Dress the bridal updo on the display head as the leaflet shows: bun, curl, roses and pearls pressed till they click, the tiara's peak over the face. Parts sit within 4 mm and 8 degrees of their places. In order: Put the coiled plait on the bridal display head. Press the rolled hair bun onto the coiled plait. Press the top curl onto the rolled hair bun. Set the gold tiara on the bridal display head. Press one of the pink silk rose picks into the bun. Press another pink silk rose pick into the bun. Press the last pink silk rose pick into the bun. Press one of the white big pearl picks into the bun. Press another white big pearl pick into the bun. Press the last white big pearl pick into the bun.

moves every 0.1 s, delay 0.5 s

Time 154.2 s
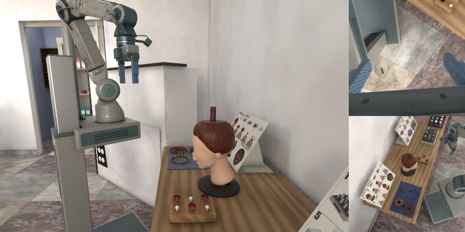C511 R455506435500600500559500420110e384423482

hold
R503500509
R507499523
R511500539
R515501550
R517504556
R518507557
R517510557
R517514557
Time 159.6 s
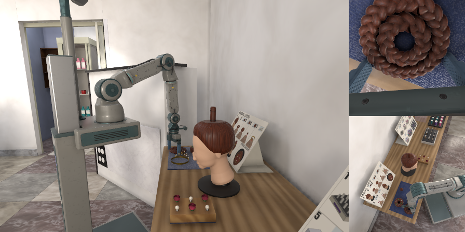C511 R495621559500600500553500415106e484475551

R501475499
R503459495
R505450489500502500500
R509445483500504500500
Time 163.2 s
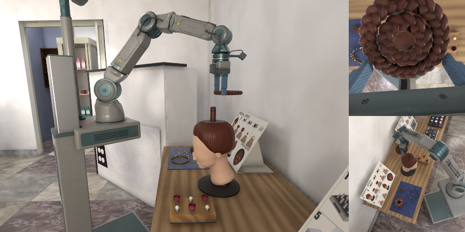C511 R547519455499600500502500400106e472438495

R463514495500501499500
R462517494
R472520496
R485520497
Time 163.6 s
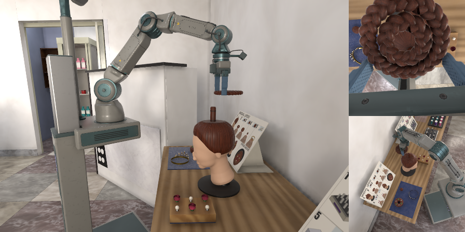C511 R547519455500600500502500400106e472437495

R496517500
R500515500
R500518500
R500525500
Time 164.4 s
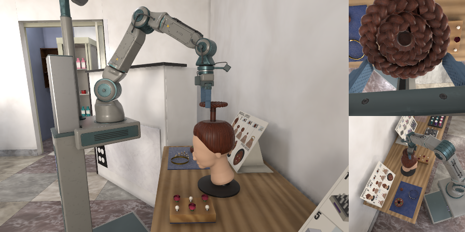C511 R531531452500600500501500400106e464432495

R500508500
hold
hold
hold
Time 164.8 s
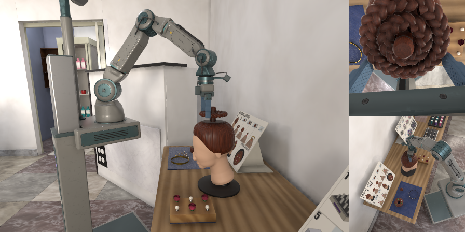C511 R531542452500600500501500400106e470436494

R500500500500500500510
hold
hold
hold
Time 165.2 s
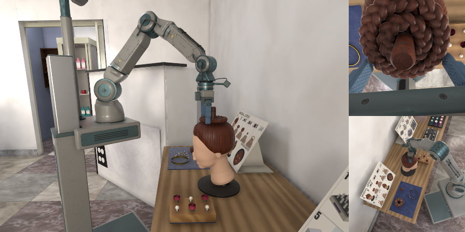C511 R531546452500600500502500400106e471437494

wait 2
R495486500
R490471500
R480459499
R472457499
R472462498
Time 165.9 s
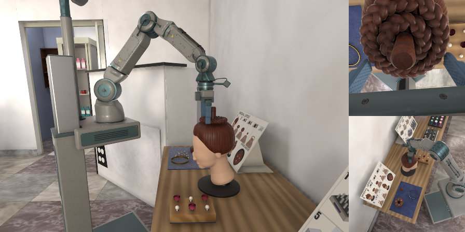C511 R531546452500600500502500400110e472437494

R477471499
R488485500
R496495500
hold
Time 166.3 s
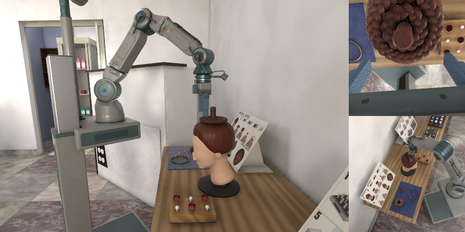C511 R527537452500600500501500400110e465432495

hold
R502499515
R505498532
R508500548
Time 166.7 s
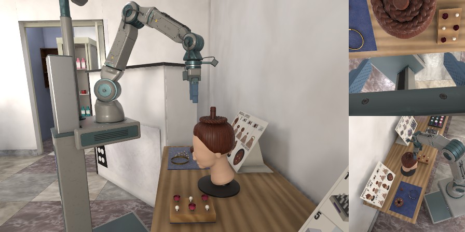C511 R518525452501600500501500400110e452426496

R509503555
R509508558
R509513558
R509520556
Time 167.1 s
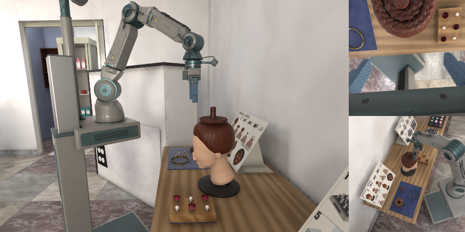C511 R518525456500600500501500400110e451425497

R509525554
R508530551
R507534549
R507538546
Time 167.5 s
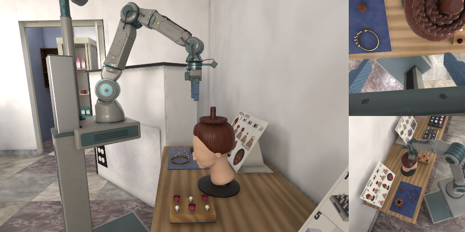C511 R522526474500600500501500400110e450425502

R507541544
R507543541
R506543541
R506543541500500500500
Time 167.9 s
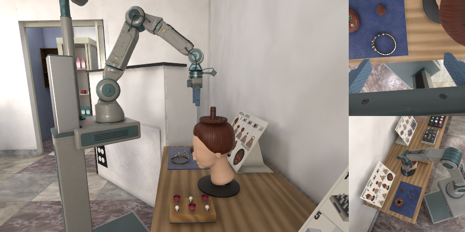C511 R526535496500600500501500400110e454427510

R506543542
R506544541e522530529
R507544541501500500500e521532529
R507543541
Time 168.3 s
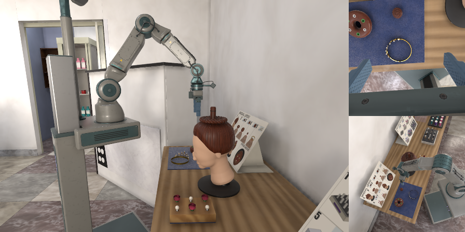C511 R529552514500600500501500400110e464434518

R506543541
R506543541
R506543541
R506544540
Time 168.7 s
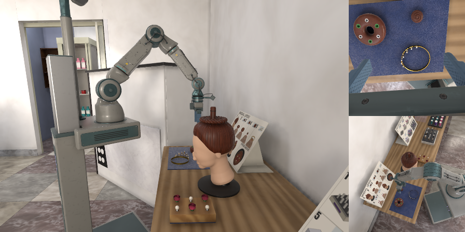C511 R532569530500600499502499400110e473445529

R505543538
R504539527500500500500
R503533516
R502520506
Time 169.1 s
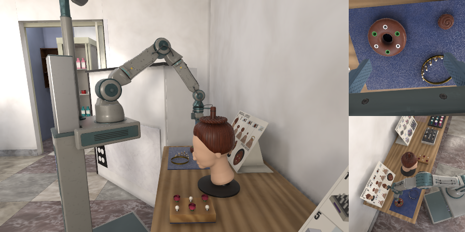C511 R535587547500600500502500400110e481459540

hold
hold
hold
hold
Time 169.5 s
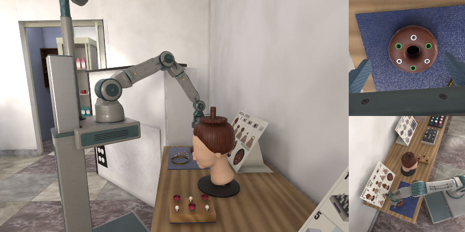C511 R537604561500600499502499400110e485475550

R496503490
R492507482
R493514483
R496521491
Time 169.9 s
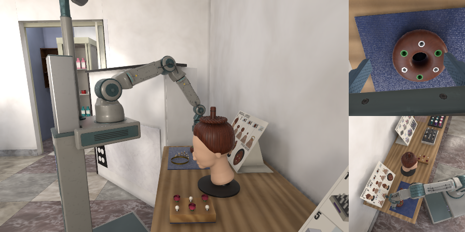C511 R538609563500600499502499400110e486480551

R498524497
R499522499
R500513500
R500505500
